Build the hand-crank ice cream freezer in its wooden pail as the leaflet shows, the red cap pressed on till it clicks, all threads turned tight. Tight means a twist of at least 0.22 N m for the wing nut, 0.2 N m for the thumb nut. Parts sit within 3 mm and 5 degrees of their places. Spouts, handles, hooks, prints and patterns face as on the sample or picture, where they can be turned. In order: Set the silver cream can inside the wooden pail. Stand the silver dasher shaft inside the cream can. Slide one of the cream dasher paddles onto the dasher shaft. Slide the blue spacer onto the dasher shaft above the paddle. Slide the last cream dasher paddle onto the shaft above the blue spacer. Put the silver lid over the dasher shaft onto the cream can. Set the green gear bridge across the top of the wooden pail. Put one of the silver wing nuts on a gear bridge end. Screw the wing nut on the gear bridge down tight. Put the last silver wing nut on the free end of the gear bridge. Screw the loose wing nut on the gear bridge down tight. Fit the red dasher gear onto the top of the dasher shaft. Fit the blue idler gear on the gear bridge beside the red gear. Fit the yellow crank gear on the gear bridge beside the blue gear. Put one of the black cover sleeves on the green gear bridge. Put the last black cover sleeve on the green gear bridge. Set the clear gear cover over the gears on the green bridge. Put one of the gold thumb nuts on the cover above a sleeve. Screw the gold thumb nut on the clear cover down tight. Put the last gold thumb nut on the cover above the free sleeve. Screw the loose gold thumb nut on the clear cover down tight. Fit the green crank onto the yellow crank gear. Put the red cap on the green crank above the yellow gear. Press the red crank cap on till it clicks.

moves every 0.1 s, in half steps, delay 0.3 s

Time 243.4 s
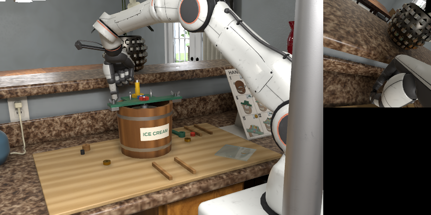C514 R461556559502600499504501600000t521552676i523581679m509564589r485560579l468560572e530486447

R590450461500502500500
R578460440500504500500
R567470423500504500500t499512496
R549480415500504500500
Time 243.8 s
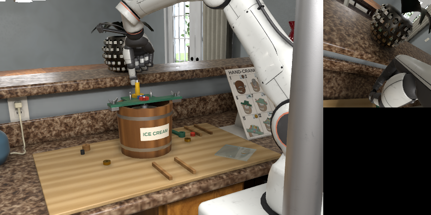C514 R479545554501600499504501600000t524552677i523582679m509564589r486561580l468560572e543473438

R533490414500504500500
R517506440
R508518471
R503518492
